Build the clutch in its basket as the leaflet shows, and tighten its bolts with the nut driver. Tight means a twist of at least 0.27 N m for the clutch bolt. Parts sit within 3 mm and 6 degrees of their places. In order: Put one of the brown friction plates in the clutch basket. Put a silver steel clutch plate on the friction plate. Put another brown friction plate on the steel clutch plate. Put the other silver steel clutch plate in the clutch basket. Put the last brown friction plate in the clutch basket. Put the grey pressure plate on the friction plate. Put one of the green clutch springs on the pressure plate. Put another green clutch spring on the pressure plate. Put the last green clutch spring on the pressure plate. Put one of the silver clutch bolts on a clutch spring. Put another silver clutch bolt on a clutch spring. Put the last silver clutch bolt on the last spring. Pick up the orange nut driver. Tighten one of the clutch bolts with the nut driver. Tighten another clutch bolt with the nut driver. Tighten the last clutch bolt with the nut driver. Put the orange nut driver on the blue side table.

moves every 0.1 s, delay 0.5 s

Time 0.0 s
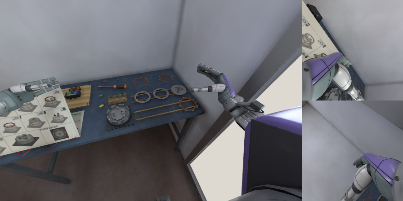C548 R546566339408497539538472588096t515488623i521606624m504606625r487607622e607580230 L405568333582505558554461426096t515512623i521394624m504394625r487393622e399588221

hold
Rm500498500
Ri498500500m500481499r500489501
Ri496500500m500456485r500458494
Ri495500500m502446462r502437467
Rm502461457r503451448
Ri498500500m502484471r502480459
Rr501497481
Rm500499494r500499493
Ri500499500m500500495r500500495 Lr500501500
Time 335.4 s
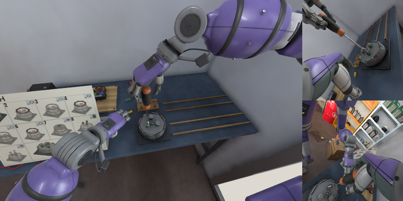C548 R497569317492598519408500461045t514517625i524576625m506577625r490541564e593522301 L467612311492591541442529424070t515496625i521411625m504411625r488410622e416599216

hold
hold
hold
hold
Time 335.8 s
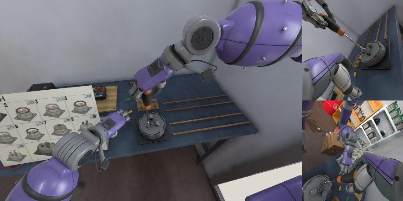C548 R497569317486594531408500460044t515517625i524576625m506577625r490540566e597522298 L467612311492591541442529424070t515496625i521411625m504411625r488410622e416599216

hold
hold
hold
hold
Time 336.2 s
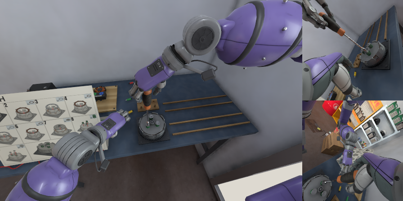C548 R497569317486594531408500460044t515517625i524576625m506577625r490540566e597522298 L467612311492591541442529424070t515496625i521411625m504411625r488410622e416599216

hold
hold
hold
Rt500504500i500498501m500496500
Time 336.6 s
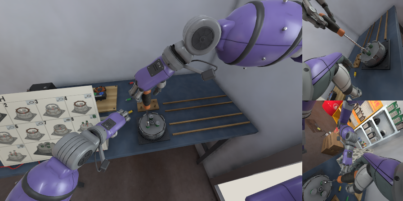C548 R497569317486594531408500460044t515517625i524576625m506577625r490540566e597522298 L467612311492591541442529424070t515496625i521411625m504411625r488410622e416600216

Rt500509500i500492501m500491500
Rt500512500i500488500m500488500
Rt501506499i500496499m500497499
Rt502519494i499491497m499491496r500500498
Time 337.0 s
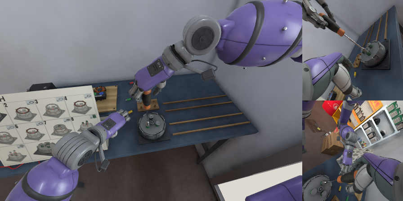C548 R497569317486594531408500460044t515517625i524576625m506577625r490540566e597522298 L467612311492591541442529424070t515496625i521411625m504411625r488410622e416600216

Rt504533487i498486495m499484493r500500497
Rt504538482i498481493m499479491
Rr500500497
Rt504537482i497480493m499478490r500500497
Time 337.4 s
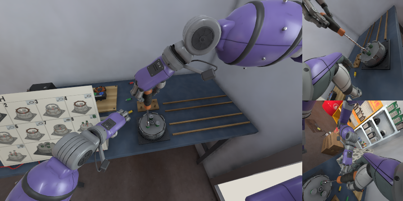C548 R497569317486594531408500460027t515526625i524567625m507568626r490540566e597522298 L467612311492591541442529424070t515496625i521411625m504411625r488410622e416600216

hold
Rt504535484i497481494m499478491r500501497
Rt504533485i498482494m500479491
R500498500t504532486i498484494m500481492r500501497
R500491500t503529488i498485495m500482493
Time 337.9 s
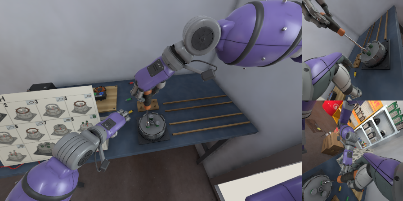C548 R497569317486594531408500460022t515530623i524566624m506568625r490540562e597522298 L467612311492591541442529424070t515496625i521411625m504411625r488410622e416599216

R499485501500501500500t502527490i499487496m499484494r500501498
R499482506500505501500t502525491
R499488511498510500500t502524491i499488496m499485494r500501499
R499493522496518500500t501523492i498489497m499486495
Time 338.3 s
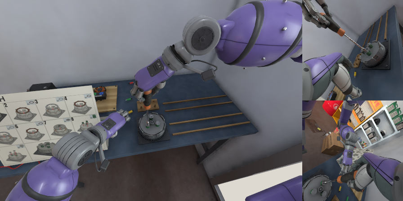C548 R497569317486594531408500460022t515529624i523566625m507568625r490541558e597522298 L467612311492591541442529424070t515496625i521411625m504411625r488410622e416600216

R498497530495524501500e494491503
R498499534495528501500
R498498535496529501500
R498498535496529501500
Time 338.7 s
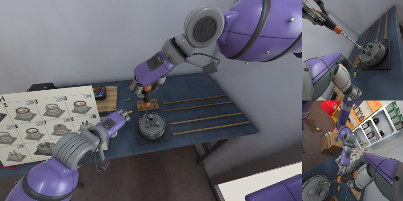C548 R497564319487594531407499464023t515529624i524566625m507568625r490542556e596520298 L467612311492591541442529424070t515496625i521411625m504411625r488410622e416600216

R498498535495528501500
R498499535495528501500
R498499535495529501500e482492509
R498499535495529501500e479489509
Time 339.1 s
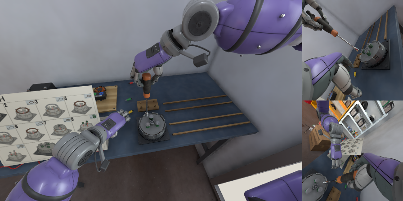C548 R497562330497596527400497498023t515529624i523566625m506568625r490543556e593517300 L467612311492591541442529424070t515496625i521411625m504411625r488410622e416599216

R498499535496529501500
R499503532496526503500
R500507530495524506500
R501512528495521510500
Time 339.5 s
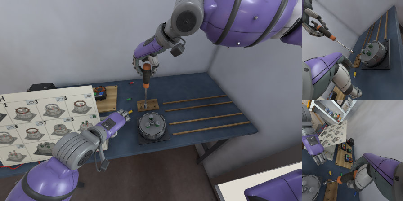C548 R496562345505598519407497538023t515529624i523566625m506568625r490543556e586514304 L467612311492591541442529424070t515496625i521411625m504411625r488410622e416599216

R501514527496520512500
R502517527496520514500
R501517526496520514500
R501517526496520514500
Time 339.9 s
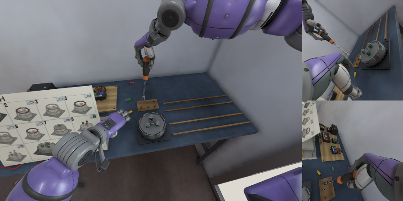C548 R496562358508599510429499571023t515529624i523566625m506568625r490543556e578513308 L467612311492591541442529424070t515496625i521411625m504411625r488410622e416600216

R501516525496519514500e495512504
R502517525496519514500e494512504
R502517525496519514500
R501518525496520514500
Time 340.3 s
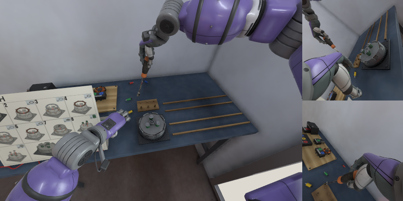C548 R496569369492600502453494588023t515529624i523566625m506568625r490543556e577519310 L467612311492591541442529424070t515496625i521411625m504411625r488410622e416600216

R502520524496519514500
R503521520496518514500t500524492m500486494
R505524515497515515500
R507529510499509518500
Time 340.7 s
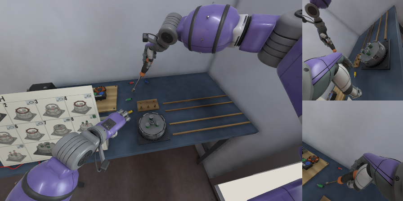C548 R496576380473596501481494598023t515529624i523566625m506568625r490543556e574525311 L467612311492591541442529424070t515496625i521411625m504411625r488410622e416599216

R511534505502503520500e517529492
R513536501503500522500e519531489
R513539499503500522500e515535488
R513539499503500522500e509537488
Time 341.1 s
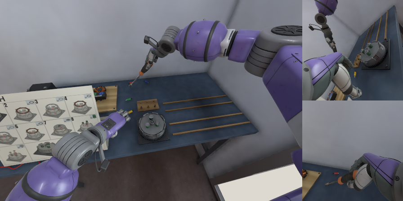C548 R496584389455589505508499600023t515528624i523565625m506567625r490543556e572533312 L467612311492591541442529424070t515496625i521411625m504411625r488410622e416599216

R512541498503500521500e502535489
R509535499503501516500e496527493
R505530499502501511500e490520497
R503528500501500508500e486517500
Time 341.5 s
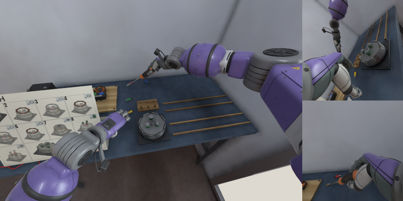C548 R499597391432573508513501599023t514528624i523565625m507567625r490543556e578546308 L467612311492591541442529424070t515496625i521411625m504411625r488410622e416599216

R500525500501499506500e484516501
R500523500501500504500e484514500
R500518500501501503500e487512500
R500514500e489509500
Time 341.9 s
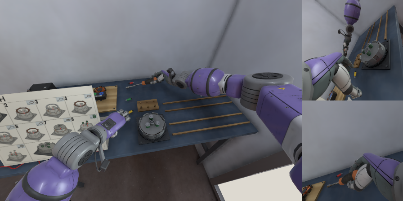C548 R503612391416553511513500599023t514528624i523565625m507567625r490543556e577557306 L467612311492591541442529424070t515496625i521411625m504411625r488410622e416600216

R500514500e489508500
R500511501e490507500
R500513500
R500513500t503524492m499487495
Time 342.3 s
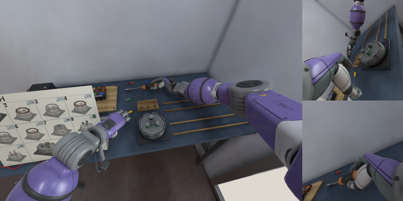C548 R503622391412546511513500599023t514528624i523565625m507567625r490543556e571563306 L467612311492591541442529424070t515496625i521411625m504411625r488410622e416599216

R500510500
R500506500
R500503500
hold
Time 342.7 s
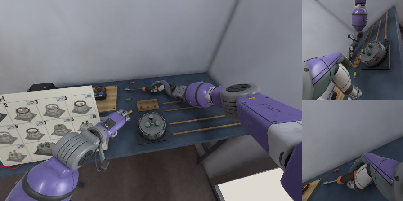C548 R503627391412545512513500599023t514528624i523565625m507567625r490543556e567566306 L467612311492591541442529424070t515496625i521411625m504411625r488410622e416600216

Rt502525491
Rt501518495i499492498m500490497
Rt500505499i500498499m500497499
Rt500499500i500501500m500501500
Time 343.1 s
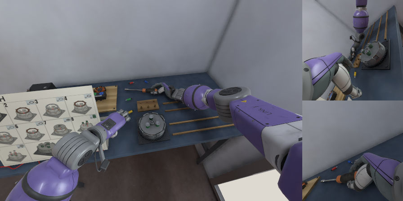C548 R503631391412545512513500599023t514528624i523565625m506567625r490543556e564568305 L467612311492591541442529424070t515496625i521411625m504411625r488410622e416600216

Rt499499500i500501500m500501500
Rt499498500i500501500m500502500
Rt499498500i500502500m500502500
Rt500493500i499506500m500506499r500499502
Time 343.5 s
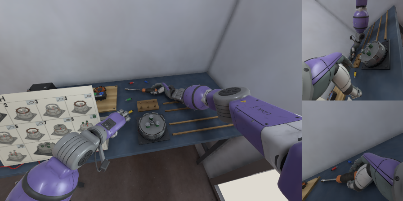C548 R503631391412545512513500599024t515528624i524565625m506567626r490543556e564568305 L467612311492591541442529424070t515496625i521411625m504411625r488410622e416600216

Rt500492500i499509500r500499505
Rt500494500m500504500r500499505
Ri500502500r500499506
Rr500499505
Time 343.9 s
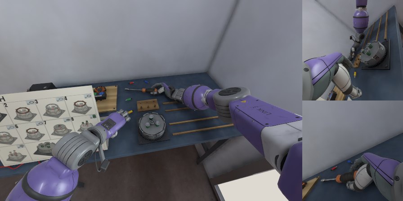C548 R503631391412546512513500599028t515526624i524568625m506570626r490543556e564568305 L467612311492591541442529424070t515496625i521411625m504411625r488410622e416600216

Ri501499500r500498503
Rr500500502
Rr500500502
hold
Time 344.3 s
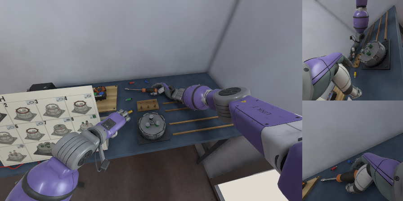C548 R503631391412546512513500599043t515518624i523577625m506575625r490542561e564568305 L467612311492591541442529424070t515496625i521411625m504411625r488410622e416599216

R500498500t500497500i500504500m500504500 L500499499
R499489500499500498500t500491500i500509500m500509500 L499496498499500497500
R498478501499500496500t500487500i500513500m500513500 L498494496499500495500
R498471500499500494500 L498492494499499495500
R499469497500499492500 L498492494498499495500
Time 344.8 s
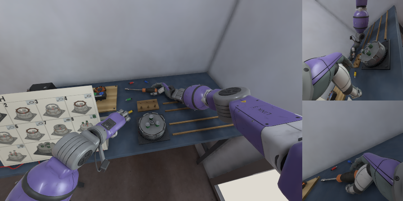C548 R503631391412546512513500599043t515517624i524576625m506576625r490540566e564568305 L467612311492591541442529424070t515496625i521411625m504411625r488410622e416599216

R502469492504496489500 L498492494498499494500
R506470488508493487500 L498492495499500494500
R509473484509491485500 L498492494499500494500
R511474482510491484500 L498492494498500495500
